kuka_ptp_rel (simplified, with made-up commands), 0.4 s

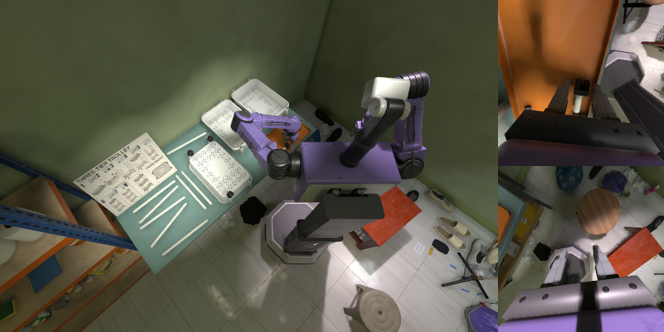R joints 145 -12 -4 131 -114 14 -67, 410 -250 164, 18 0 -98, 0 -100 0, 44. L joints 82 37 65 105 -85 -74 -135, 425 127 43, 0 0 -100, -74 -67 0, 42. Torso joints 826. Base. Camera -324 342 1259, 44 2 -90, 1 -100 -2

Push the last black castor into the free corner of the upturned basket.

L: PTP_REL {A1 -0.20, A2 -0.28, A3 -0.25, A4 -0.40, A5 -0.27, A6 0.44, A7 -0.11}
